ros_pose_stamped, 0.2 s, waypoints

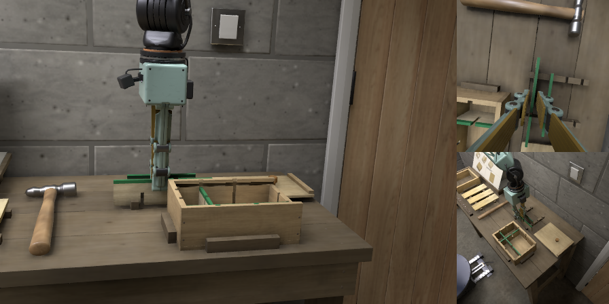R 705 -362 63, 0 0 -100, 100 0 0, 19. Camera -332 -217 389, 93 -26 -25, -26 -97 6
pose: {position: {x: 0.7045, y: -0.3621, z: 0.0626}, orientation: {x: 0.708, y: 0.706, z: 0.003, w: 0.000}}
gripper: {position: 0.0190}

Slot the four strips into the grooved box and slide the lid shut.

pose: {position: {x: 0.7046, y: -0.3621, z: 0.0628}, orientation: {x: 0.708, y: 0.706, z: 0.003, w: 0.001}}
gripper: {position: 0.0000}
